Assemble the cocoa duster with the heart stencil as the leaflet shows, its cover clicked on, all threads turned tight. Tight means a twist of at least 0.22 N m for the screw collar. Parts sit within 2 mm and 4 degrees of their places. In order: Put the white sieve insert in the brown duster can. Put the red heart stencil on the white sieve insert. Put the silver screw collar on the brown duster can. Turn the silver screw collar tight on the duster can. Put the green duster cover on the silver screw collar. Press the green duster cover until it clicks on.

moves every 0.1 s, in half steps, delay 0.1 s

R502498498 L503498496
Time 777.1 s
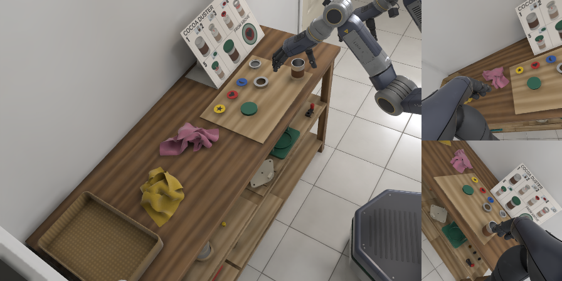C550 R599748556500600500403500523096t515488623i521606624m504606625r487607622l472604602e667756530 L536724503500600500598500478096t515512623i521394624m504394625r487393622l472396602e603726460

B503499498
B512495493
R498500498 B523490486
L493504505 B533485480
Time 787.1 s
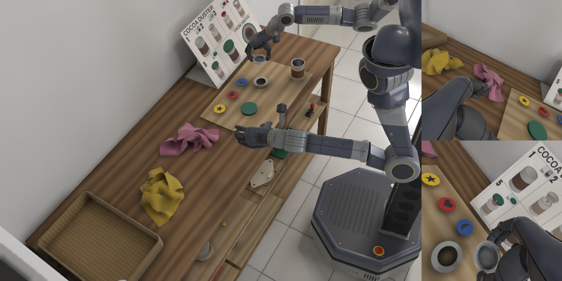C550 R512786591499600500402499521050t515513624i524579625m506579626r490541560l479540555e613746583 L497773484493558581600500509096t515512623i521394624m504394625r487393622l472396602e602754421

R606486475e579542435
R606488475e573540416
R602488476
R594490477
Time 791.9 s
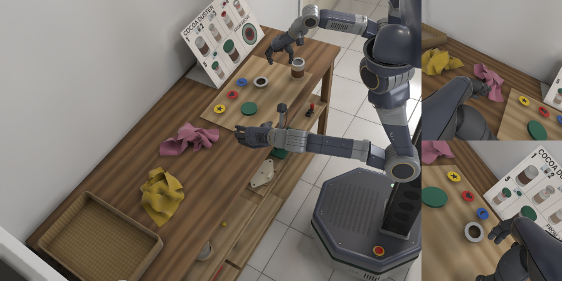C550 R525784577501600500403501523063t515508625i524586626m506586626r490542563l478539559e625754572 L497773484493558581600500509096t515512623i521394624m504394625r487393622l472396602e602754421

R402500471 L502498498
R403500474r500499501
R403502474r500499501
R403502474
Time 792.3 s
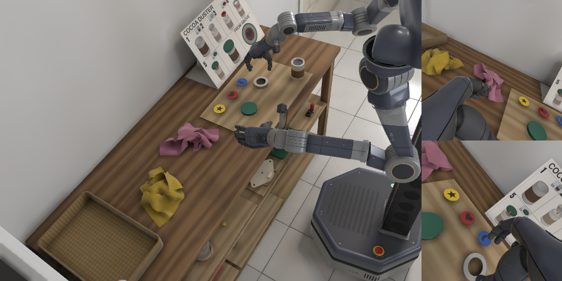C550 R506784571501600500403501523063t515508625i524586626m506586626r490541565l478539560e610747579 L497773484493557582600500509096t515512623i521394624m504394625r487393622l472396602e602754421

R404506472r500499501
R405514474
R419534477
R440556485
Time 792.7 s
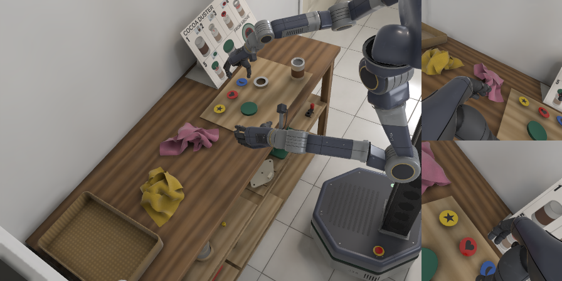C550 R482788564501600500403501523063t515508625i524586626m506586626r490540566l478539560e585736576 L497773484493557582600500509096t515512623i521394624m504394625r487393622l472396602e602754421

R465566491
R488562498
R502544502
R506522503
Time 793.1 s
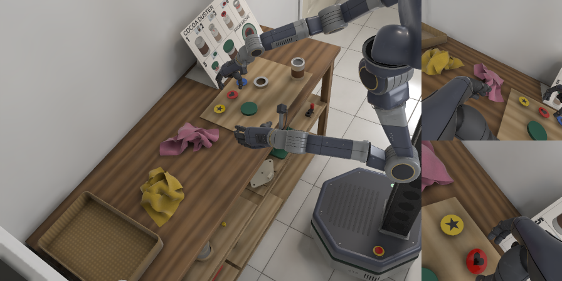C550 R477800563500600500403500523063t515508625i524586626m506586626r490540566l478539560e579734570 L497773484493557582600500509096t515512623i521394624m504394625r487393622l472396602e602754421

hold
hold
hold
R502520500m500499500
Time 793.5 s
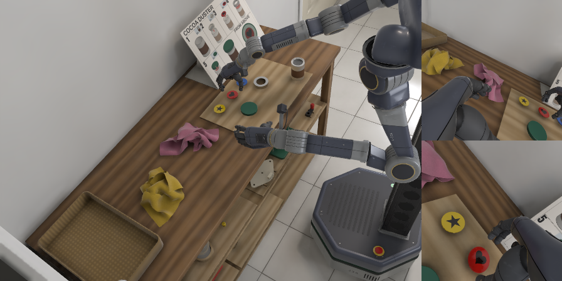C550 R477800563500600500403500523063t515508625i524586626m506586626r490540566l478539560e579735570 L497773484493557582600500509096t515512623i521394624m504394625r487393622l472396602e602754421

R502538498t500502500i500499500m500498500r500500499l501500499
R502538498t500500499i500501500m500499500r500501500l501500500
R502530500t500502500i500499500m500499500r500500499l500500499
R504516501t500502500i500498500m500499500r500500501l500500501
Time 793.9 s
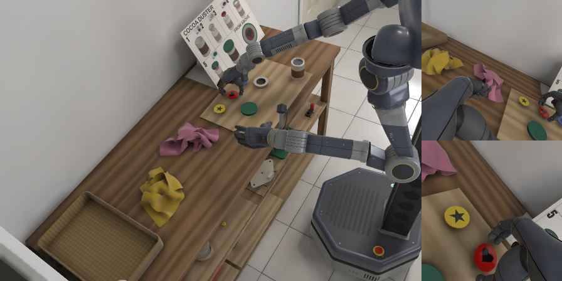C550 R477808563500600499403500523061t515509624i524586626m506584626r490540566l479539559e577735566 L497773484493557582600500509096t515512623i521394624m504394625r487393622l472396602e602754421

Rt500503500i500499500m500498500r500500499l500500499
Rt500503500
Rt500502500i500499500r500500501l501500500
R502500500t500503500i500496500m500496500r500500501l500500501
